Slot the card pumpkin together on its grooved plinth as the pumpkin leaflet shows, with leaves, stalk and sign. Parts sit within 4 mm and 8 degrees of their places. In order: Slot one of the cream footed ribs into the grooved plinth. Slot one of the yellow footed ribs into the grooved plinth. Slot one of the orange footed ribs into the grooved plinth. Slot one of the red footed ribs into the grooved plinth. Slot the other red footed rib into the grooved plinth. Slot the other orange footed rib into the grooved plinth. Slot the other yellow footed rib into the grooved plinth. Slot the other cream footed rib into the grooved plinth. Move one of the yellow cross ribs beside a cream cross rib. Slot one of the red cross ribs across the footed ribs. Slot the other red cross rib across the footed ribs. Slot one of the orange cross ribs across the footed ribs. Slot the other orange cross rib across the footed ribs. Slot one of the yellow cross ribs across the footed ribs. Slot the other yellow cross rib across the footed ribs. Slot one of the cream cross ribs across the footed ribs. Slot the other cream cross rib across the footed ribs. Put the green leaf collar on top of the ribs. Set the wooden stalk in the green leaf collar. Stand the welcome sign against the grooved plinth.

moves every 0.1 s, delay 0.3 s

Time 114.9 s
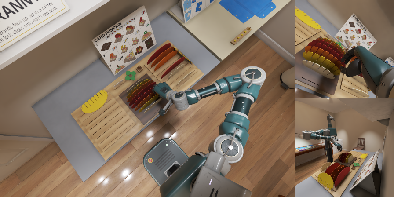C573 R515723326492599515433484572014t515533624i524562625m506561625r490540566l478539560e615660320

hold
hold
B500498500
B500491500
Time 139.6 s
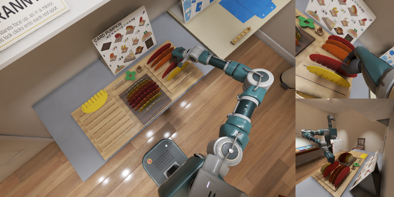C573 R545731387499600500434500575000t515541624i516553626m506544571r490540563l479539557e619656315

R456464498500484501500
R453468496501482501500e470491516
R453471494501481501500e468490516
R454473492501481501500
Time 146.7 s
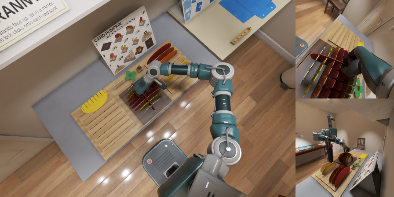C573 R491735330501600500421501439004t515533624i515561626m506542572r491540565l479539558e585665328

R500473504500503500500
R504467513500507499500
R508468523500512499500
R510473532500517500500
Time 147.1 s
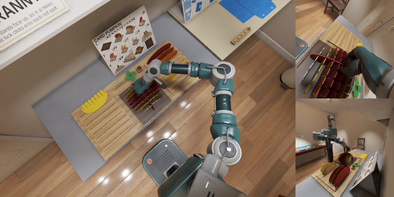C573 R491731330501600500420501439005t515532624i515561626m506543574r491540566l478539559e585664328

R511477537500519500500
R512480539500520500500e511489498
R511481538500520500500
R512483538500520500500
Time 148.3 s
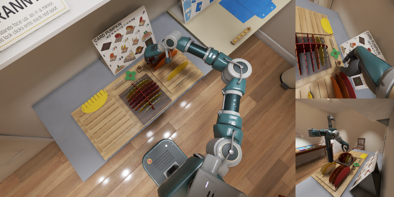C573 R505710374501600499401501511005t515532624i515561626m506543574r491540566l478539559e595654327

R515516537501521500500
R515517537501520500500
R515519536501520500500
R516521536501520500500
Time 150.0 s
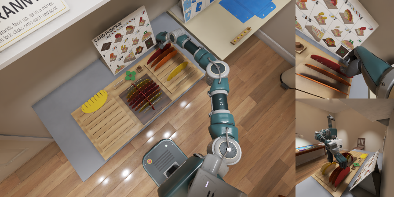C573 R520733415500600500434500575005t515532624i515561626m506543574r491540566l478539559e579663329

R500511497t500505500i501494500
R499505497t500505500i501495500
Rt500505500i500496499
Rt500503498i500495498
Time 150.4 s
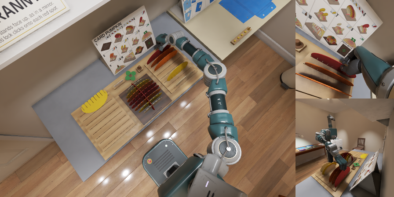C573 R520738415500600500434500575000t515537625i516555626m506543574r491540566l478539559e577666329

Rt500506498i500494498m500500497r499500497l501500498
R501497497t501506497i501496498
R500489497i501498499m500500497r500500497l501500497
R500478497m500500497r500500497
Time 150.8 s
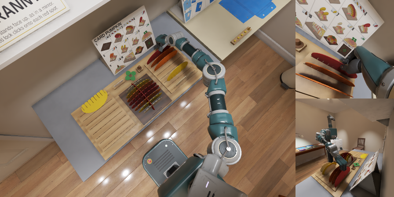C573 R520739415500600500434500575000t515538625i517551625m506543574r491540566l478539559e576666329

R499462497i500498499m500500497l500500498
R498452496500499500500
R490448491500495501500m500501498r500501498l500501498
R480453485500490501500e501479501
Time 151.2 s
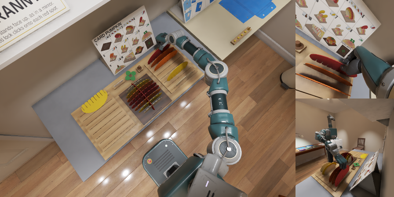C573 R520734415500600500434500575000t515537625i517550625m506543570r490540562l479539556e578664329

R468463478500485501500
R460473473501482500500
R458483469500480500500
R461487469500480501500
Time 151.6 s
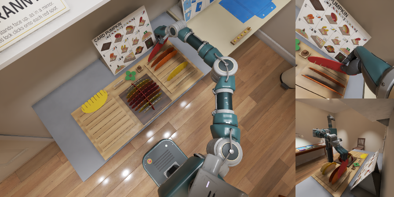C573 R515715412499600500428499569000t515537625i517550625m506544568r490541560l479540554e583655329

R467490466500480501500
R473490462500480501500
R481490457500480502500e507499500
R488490453500480502500e513498498
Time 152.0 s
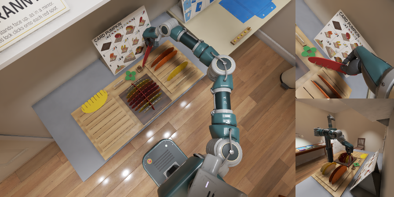C573 R499708400498600501411498546000t515537625i517550625m506544567r490541560l479540554e579653330

R496491450500480501500e518497497
R501491448499480501500
R504493450499480501500
R505495453499480501500
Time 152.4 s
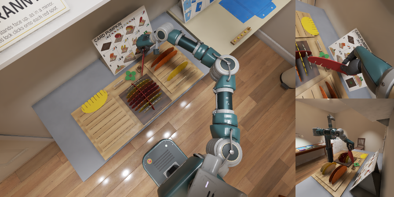C573 R492704382496600501402496519000t515537625i517550625m506544567r490541560l479540554e582652330

R505496456499480501500
R504496458499480501500
R504497460499480501500
R503498461499479501500
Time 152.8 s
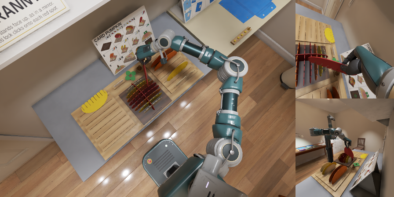C573 R493702363495600499401495491000t515537625i517550625m506544567r490541560l479540554e590652328

R503498462498480501500e502500500
R503498463499480501500
R503499467499483501500
R502503473499486500500
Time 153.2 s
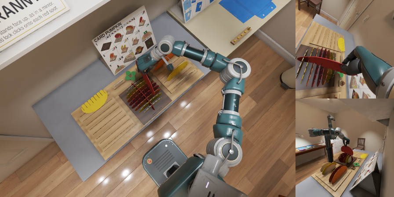C573 R495701347494600497407494463000t515537625i517550625m506544567r490541560l479540554e594654327

R501509483499491500500
R500514491499495500500
R501511496
R500504498
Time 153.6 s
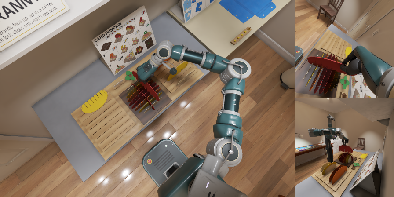C573 R496701335494600495418492443000t515537625i517550625m506544567r490541560l479540554e594654327

hold
hold
hold
hold
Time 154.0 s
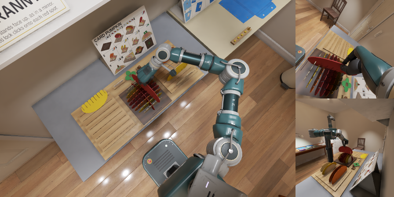C573 R496705334494600494420492441000t515537625i517550625m506544567r490541560l479540554e594656327

hold
R500500499
hold
hold
hold
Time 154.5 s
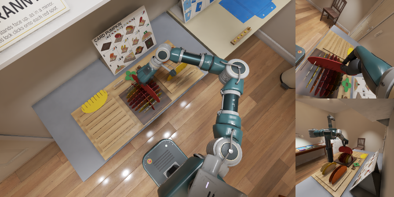C573 R496705334494600494420492441000t515537625i517550625m506544567r490541560l479540554e594656327

R501501499500502500500
R501503499500505500500
R502506500500505500500
R502508499501504500500
R501511499
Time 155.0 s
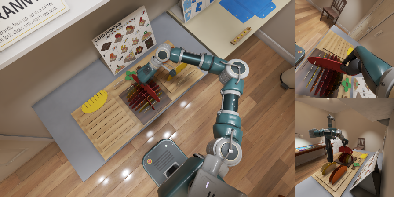C573 R496705334494600494419492442000t515537625i517550625m506544567r490541560l479540554e594656327

R500514498
R499518498
R499521498
R500519498e499504500
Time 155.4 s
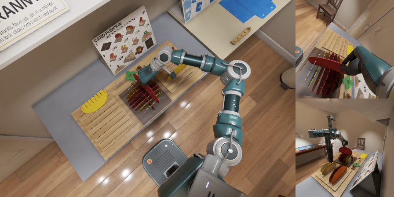C573 R497709335494600495416492446000t515537625i517550625m506544567r490541560l479540554e596657326

R500515498501500501500
R500508498
hold
hold
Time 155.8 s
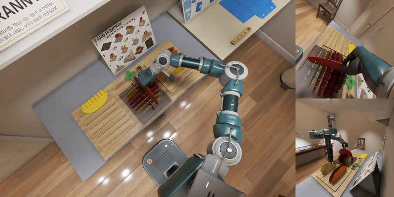C573 R497717335494600495416492446000t515537625i517550625m506544567r490541560l479540554e595659326

hold
hold
R500505498
R499511497
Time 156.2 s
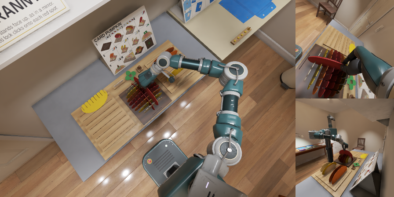C573 R497719335493600495416491446000t515537625i517550625m506544567r490541560l479540554e595660326

R499514497
R500514498
R500512499
R500513498
R500515499500500501500
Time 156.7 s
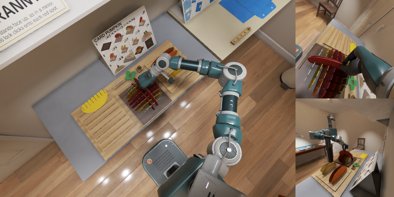C573 R496723334493600495416491446000t515538624i517550625m506544567r490541560l479540554e595661326

R500518499499500501500
R500518499499500501500
R500516499499500501500
R500509499
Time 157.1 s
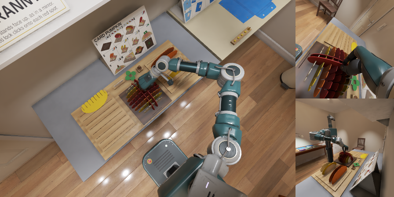C573 R496729334492600495416491446000t515538624i517550625m506544567r490541560l479540554e594664326

hold
hold
hold
hold
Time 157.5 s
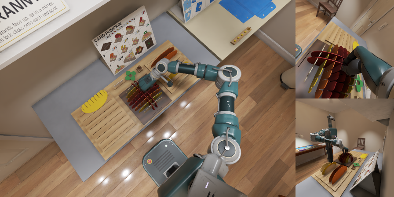C573 R496735334491599493416489447000t515538624i517550625m506544567r490541560l479540554e593667326

hold
hold
Rt501505499i500499500r500501500
Rt500501500i500499500r500501500
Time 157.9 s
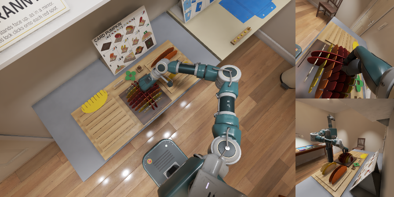C573 R496735334491599493416489447000t515538624i517550625m506544567r490541560l479540554e593667326

Rt500499500i500501500r500499500
R500500499t500498500i500501500r500499500
Rt500498500i500502501
Rt500497500
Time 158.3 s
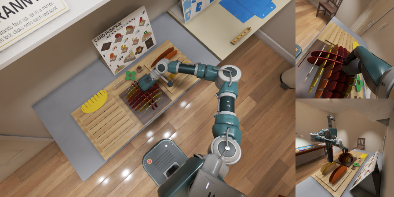C573 R496735334491599494416489447000t515538625i517551626m506544567r490541560l479540554e593667326

Rt500494500i499509501m500500501r500500501l500500501
Rt500493500i498512500m500499504r500500502l500500502
Rt500496500i499508500m500499505
Rt500500499m500500502r500500502
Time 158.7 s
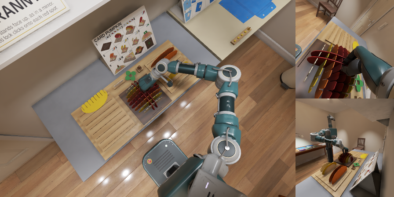C573 R496735334491599494416489447000t515535625i517553626m506544567r490540560l479540554e593667326

R499497498t500503500i500502500m500500502r500500502l500500502
R499489498m500500502e500493501
R500479500500501500500i499501499m500500502r500500502
R505469507500505499500m500500501r500500502l500500501
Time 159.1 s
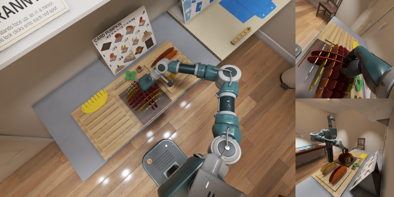C573 R497735334491599494416489447007t515530624i516561626m506544572r490540562l478540556e593667326

R511465514500509499500m500500501l500500501
R517467523501514499500r500500502
R520473528501517499500i500500501l501499502
R520478530501519499500
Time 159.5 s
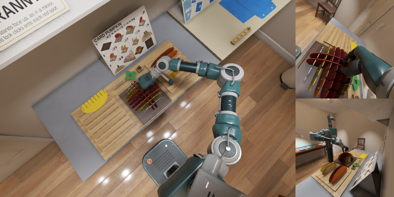C573 R497728335491599494415489449005t515532625i515561625m506544574r490540564l478540558e595663326

R519481530500519498500
R517484530500519498500e511490496
R516486530501519498500
R515490529501519499500
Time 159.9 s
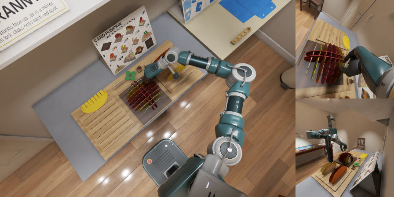C573 R505716347491600497405491469005t515532625i515562626m506544574r491540566l479539559e603659323

R514493528501519499500
R512497528500519498500
R511500528500519498500
R512504528500519498500
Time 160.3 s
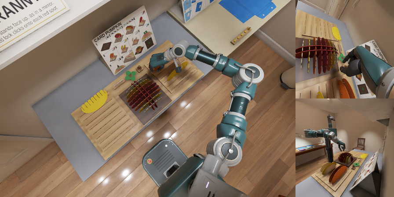C573 R511711360493600499400493496005t515532625i515561626m506544574r491540566l479539560e608655321

R513508528501519499500
R515512528501519498500
R516515529500519498500e495499503
R516517529500519498500
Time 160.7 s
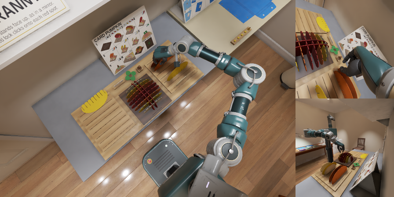C573 R516711372495600500403495523005t515532625i515561626m506544574r491540566l479539560e609655321

R517518529500519499500
R518521528500519499500
R519523528500519499500
R519524525500517498500
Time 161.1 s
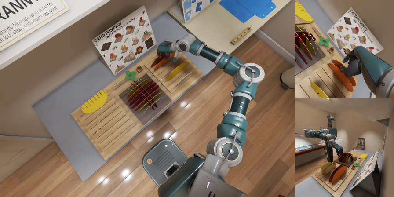C573 R523717385497600500412498548005t515532625i515561626m506544574r491540566l479539560e608655322

R516523521500515499500
R510520513501509499500
R504517505501504499500
R501509500
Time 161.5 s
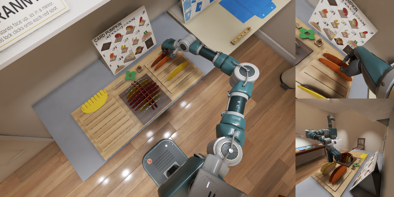C573 R530726397499600499428500569005t515532625i515561626m506544574r491540566l479539560e604657323

hold
R500499498
hold
hold
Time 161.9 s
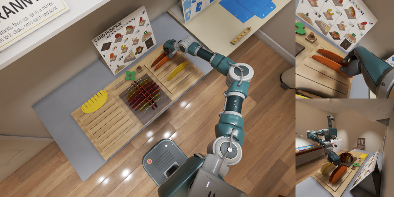C573 R533734401500600499434500575005t515532625i515561626m506544574r491540566l479539560e602660324

R500500498t500501500i500498500
R500507497t500506500i501493500
R499514497
R499515497501500501500t500506500i501493500
R499511498t500505500i501494499e495503502
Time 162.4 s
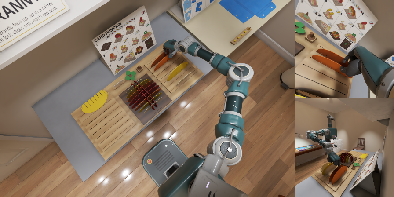C573 R533734401500600500434500575004t515533625i516561626m506544574r491540566l479539560e602660324

R500505498t500505500
Rt500504498i500494498m500500499r500500499l500500499
Rt501506497i501494498m500500497r500500497l500500497
Rt501507498i501492498
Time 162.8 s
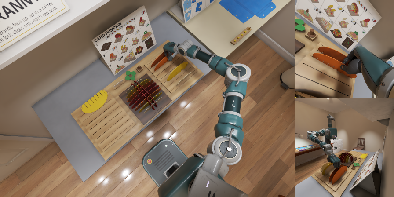C573 R533740401499600500434499575000t515539625i517553626m506544574r491540566l479539560e601661324

R500498498t501507498m500500497r500500497
R500490497m500500497r500500497l500500498
R499480495500499500500
R495472486500494500500m500500497r499501498l500501498
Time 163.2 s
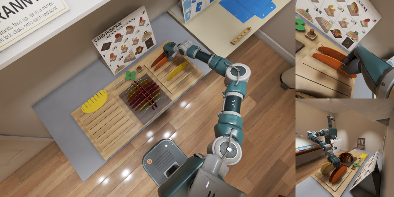C573 R533740401499600500434499575000t515539625i517552626m506544572r491540564l479539557e600661324

R491469475500488500500
R488468467500483500500
R486468465500481501500
R485469464500480501500m500500499r500501499l500500499
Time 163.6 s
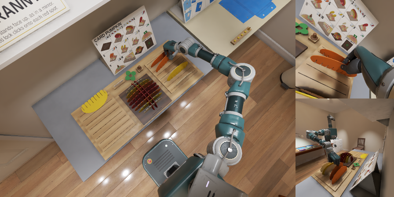C573 R532732398499600500430499572000t515539625i516552626m506544568r490540561l479540555e603659324

R484470463500480501500
R484471463500480501500
R484473463499481501500
R483475464499481501500e502494500
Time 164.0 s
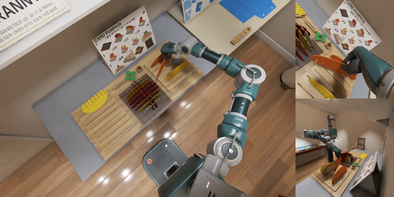C573 R527720384498600501414498551000t515539625i516552626m506544567r490541560l478540554e610656320

R482476464499480501500e498494501
R480479464500480501500e496496503
R479482464500481501500e493499504
R478486465500481501500e489498504
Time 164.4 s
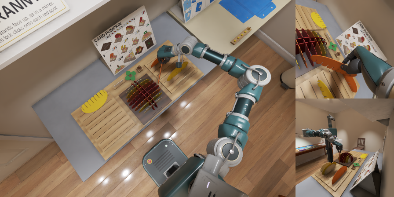C573 R520709370497600500403497526000t515539625i516552626m506544567r490542560l478540554e613654319

R477489465499481500500
R475492465499481500500
R473495465499480501500
R472498465500480501500
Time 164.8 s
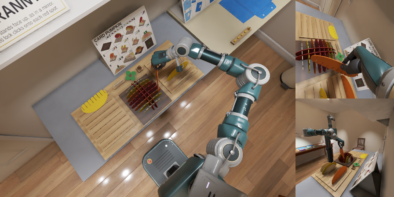C573 R512702356496600500400496498000t515539625i516552626m506544567r490542560l478540554e611652320

R471500464500481501500
R470501464499481501500e474501511
R471503465499482501500e471501510
R473505470499484501500e473503508
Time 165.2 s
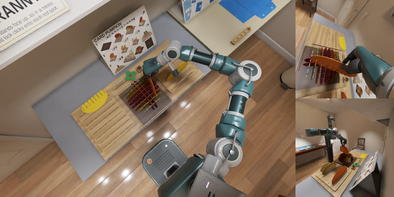C573 R501701342496600498405495470000t515539625i516552626m506544567r490542560l478540554e603652324

R478507474500486501500
R486510484500491500500
R494513492500496500500
R499510497
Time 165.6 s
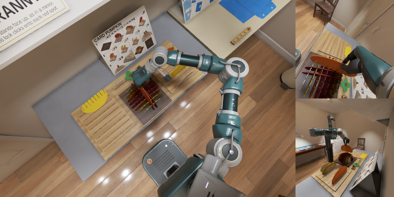C573 R489703329495600496415494448000t515539625i516552626m506544567r490542560l478540554e592653328

R500504498
hold
hold
hold
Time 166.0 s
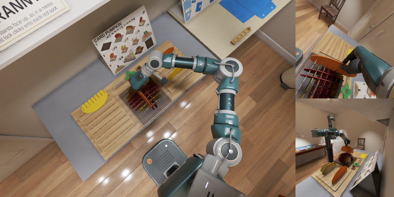C573 R487707326495600495418494443000t515539625i516552626m506544567r490542560l478540554e587655329

R498504497500498500500
R497508496500496500500
R498513496
R499515497
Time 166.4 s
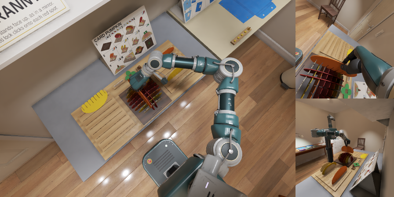C573 R487707326495600496418493443000t515539625i516552626m506544567r490542560l478540554e587655329

R501519498
R501522499501500500500
R501521499501500501500e499505500
R501517499e499504500
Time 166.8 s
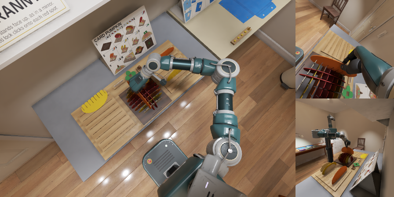C573 R486713325495600495420493440000t515539625i516552626m506544567r490542560l478540554e586658329

R501510499
hold
hold
hold
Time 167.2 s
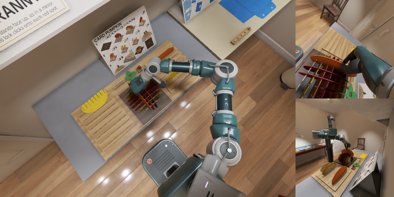C573 R486721325495600496420493440000t515539625i516552626m506544567r490542560l478540554e585660329

hold
R500505498
R501511498
R501514498i501494498
R500513498
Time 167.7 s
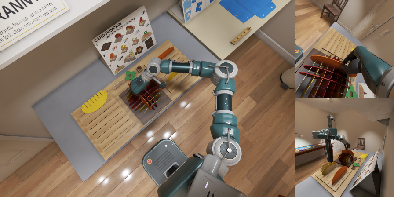C573 R486721325494600496420493440000t515539625i516552626m506544567r490542560l478540554e586661329

R499513498502500498500
R499513498503500496500
R499514498504500494500
R499514498505500494500
